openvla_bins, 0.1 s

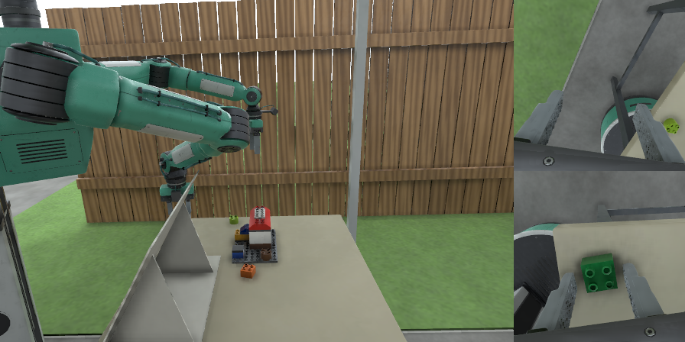R -270 164 1206, 4 95 30, 99 -7 10, 48. L -9 -89 1368, 3 96 28, 23 27 -93, 73. Base. Camera 521, -4 -96 -29

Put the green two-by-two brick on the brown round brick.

128 129 128 128 127 128 19 128 128 128 128 128 128 169 128 128 128
